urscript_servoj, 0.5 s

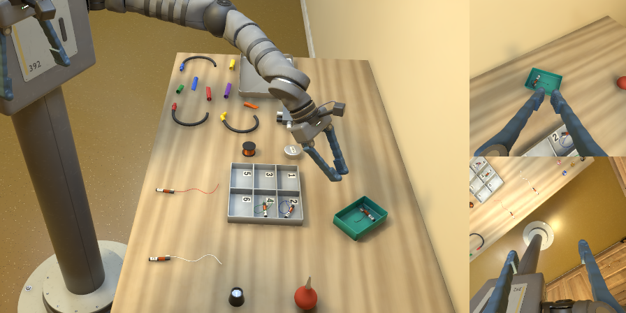R joints 129 52 -83 119 -103 141 -160, 330 -220 457, 0 0 -100, 1 -100 0, 124. L joints 80 24 -86 60 -139 63 15, 827 185 139, 63 -4 -77, -19 -98 -10, 13. Camera 1040 -730 944, -37 67 -64, 86 50 3
servoj([2.2565, 0.9115, -1.4505, 2.0700, -1.7959, 2.4548, -2.7859]) # right
rq_move(0) # right
servoj([1.4036, 0.4248, -1.5006, 1.0478, -2.4309, 1.0910, 0.2592]) # left
rq_move(228) # left

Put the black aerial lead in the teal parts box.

servoj([1.4980, 0.4492, -1.5334, 1.0984, -2.3070, 1.3150, 0.1250]) # left
